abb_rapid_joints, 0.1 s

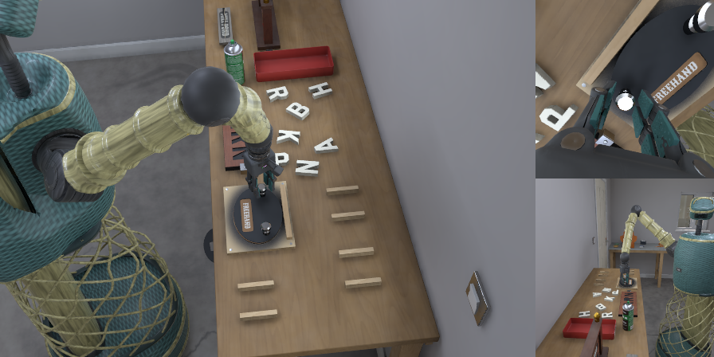R joints 145 34 8 130 -69 -34 142, 552 -307 63, 0 0 -100, -100 3 0, 39. Torso joints 658. Camera 7 -1323 1470, 31 56 -77, 85 -53 -4
MoveAbsJ [145.3,33.9,7.7,129.8,-68.8,-34.4,142.5], vmax, fine, tool0;
g_MoveTo 39.2;
Set_torso [657.5];

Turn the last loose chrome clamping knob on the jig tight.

MoveAbsJ [144.2,38.3,10.9,129.7,-72.8,-39.1,118.7], vmax, fine, tool0;
